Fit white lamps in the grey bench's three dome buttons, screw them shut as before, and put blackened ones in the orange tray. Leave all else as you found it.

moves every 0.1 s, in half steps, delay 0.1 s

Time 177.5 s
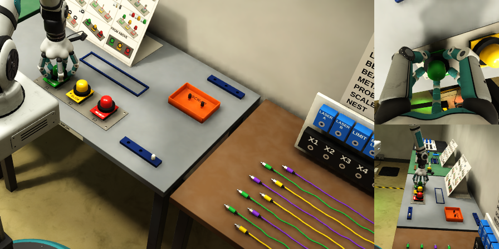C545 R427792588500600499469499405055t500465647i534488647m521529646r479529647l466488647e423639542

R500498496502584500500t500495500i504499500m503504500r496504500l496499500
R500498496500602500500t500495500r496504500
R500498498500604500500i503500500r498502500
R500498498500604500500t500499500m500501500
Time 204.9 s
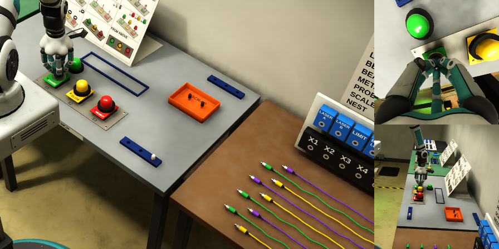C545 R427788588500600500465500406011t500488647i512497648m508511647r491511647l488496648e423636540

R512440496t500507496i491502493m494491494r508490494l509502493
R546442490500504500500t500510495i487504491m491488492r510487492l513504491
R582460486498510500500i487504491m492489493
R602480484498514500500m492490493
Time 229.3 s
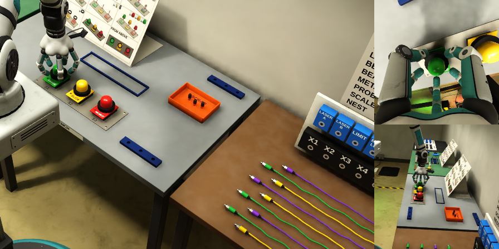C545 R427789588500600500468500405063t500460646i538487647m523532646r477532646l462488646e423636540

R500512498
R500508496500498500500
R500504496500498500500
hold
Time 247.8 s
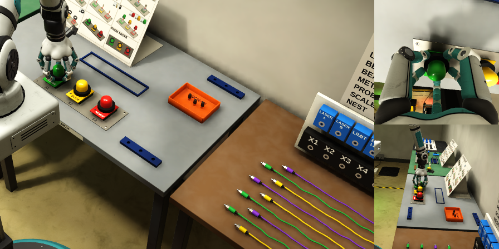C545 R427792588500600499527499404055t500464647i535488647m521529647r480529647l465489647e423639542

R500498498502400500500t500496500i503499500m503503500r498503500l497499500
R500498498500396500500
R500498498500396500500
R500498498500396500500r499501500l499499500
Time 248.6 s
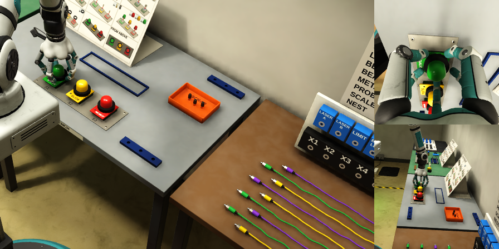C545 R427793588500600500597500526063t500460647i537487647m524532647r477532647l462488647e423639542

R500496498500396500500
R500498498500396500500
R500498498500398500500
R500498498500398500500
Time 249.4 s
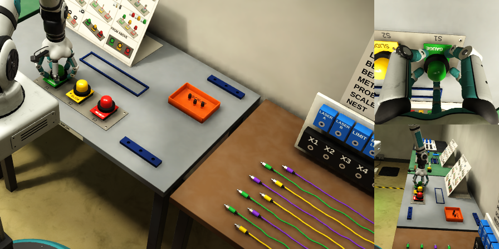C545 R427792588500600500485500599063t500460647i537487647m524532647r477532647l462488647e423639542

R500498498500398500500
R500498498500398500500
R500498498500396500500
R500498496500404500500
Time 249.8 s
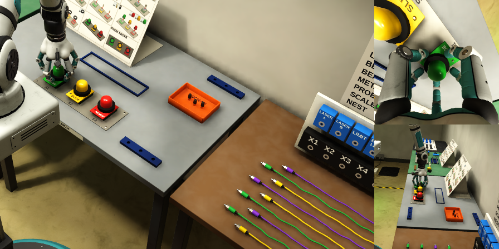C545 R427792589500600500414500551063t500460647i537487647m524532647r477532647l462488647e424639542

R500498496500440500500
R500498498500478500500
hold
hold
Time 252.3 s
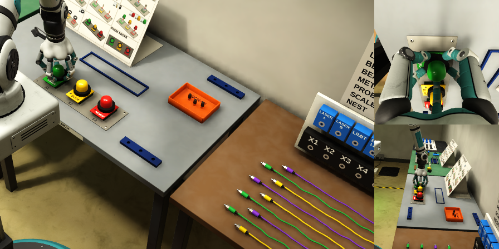C545 R427793588501600500598499482051t500466646i532489646m520528647r481527646l467490647e423639542

R500496498500604500500
R500496498500604500500
R500496498502604500500
R500496498502602500500i489508495m490491495r503488495l514500495
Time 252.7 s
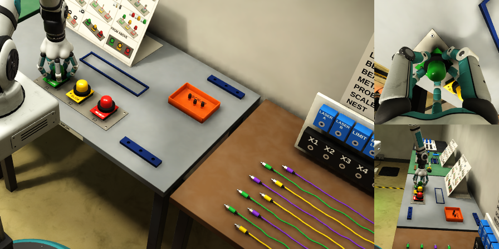C545 R427793588500600500558500418051t500466646i531486646m523526647r483529646l467492647e423639542

R500496498500584500500i490510495m488492495l514498495
R500496496500562500500i490512495m486493495r500485495l514497495
R500496496500536500500
Rt500508498i491514496m486494496r498484496l514496496
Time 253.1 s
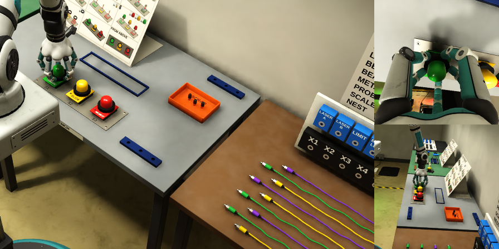C545 R427793589500600500518500402051t500467646i531485646m523525646r484530646l468492646e423639542

hold
hold
hold
Rt500505498i494506497m493496497r502492497l509500497
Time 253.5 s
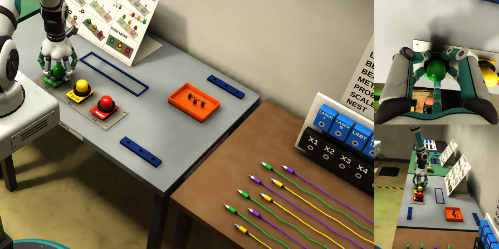C545 R427793589500600500515500401052t500466647i531487647m521527647r482529646l467489647e423639542

Rt500501500i499501500m499499500r500498500l502500500
Rt500499500i501500500m501500500r500501500l499500500
R500494496500502500500m500501500r499500500
R500474496t500499500i501501500m500501500r499500500
R500448496r499501500l499499500
R500424494t500496500i504500500m502504500r497503500l496498500
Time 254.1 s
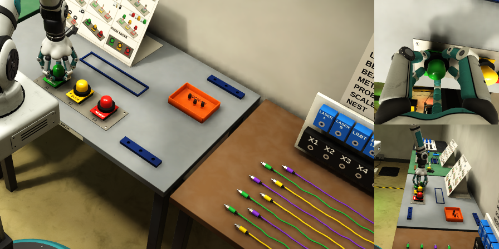C545 R427791588500600499515499401055t500464647i533486647m522528647r481530647l466489647e423637541

R500412490t500493500i507499500m504507500r494506500l493498500
R498410476t500490500i510499500m505509500r493507500l491497500
R496416460t500489500i511498500m506510500r492509500l489497500
R496426442t500489500i511498500m506510500r492509500l489497500
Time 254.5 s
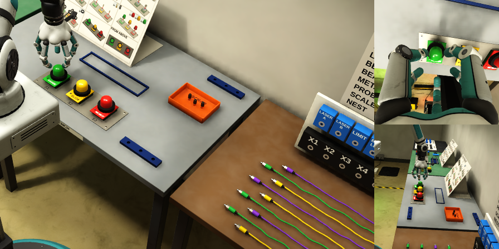C545 R427771585500600500514500401072t500455647i541486647m527535647r475536647l459486647e422619529

R494436430t500489500i511497500m506510500r492509500l489497500
R494446428t500492500i509497500l491497500
R494452434r497504500
R496460444
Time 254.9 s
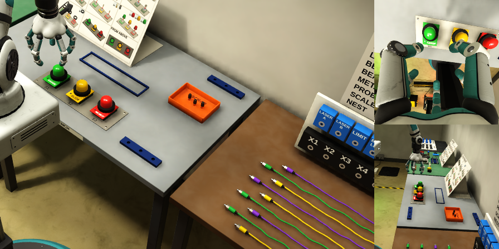C545 R426758571500600500514500401097t500443647i553482647m533545647r467546647l446483647e421607515

R496470456
R498484476
hold
hold
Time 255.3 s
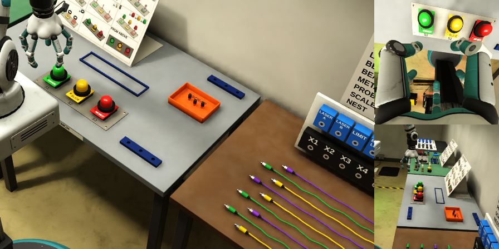C545 R425752563500600500514500401099t500442647i555482647m533546647r466547647l445482647e421603510

hold
R500498496
hold
hold
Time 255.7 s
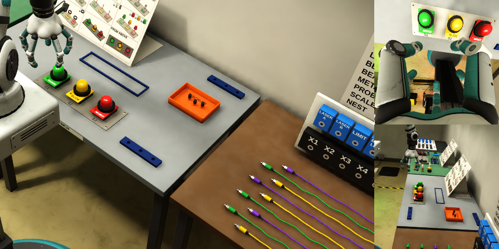C545 R425753564500600500514500401099t500442647i555482647m533546647r466547647l445482647e421603510

hold
hold
hold
hold
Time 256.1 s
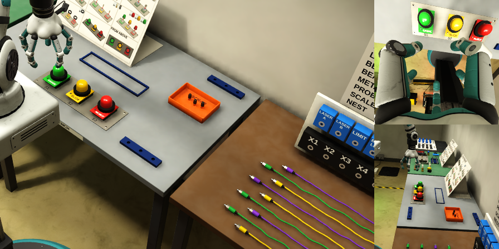C545 R425753564500600500514499401099t500442647i555482647m533546647r466547647l445482647e421603510

hold
hold
hold
hold
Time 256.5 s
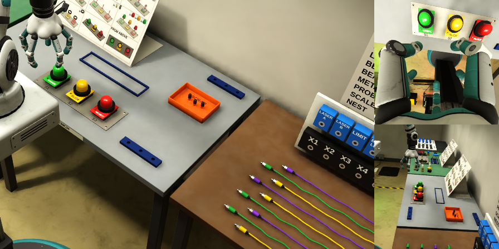C545 R425753564500600500514499401099t500442647i555482647m533546647r466547647l445482647e421603510

done
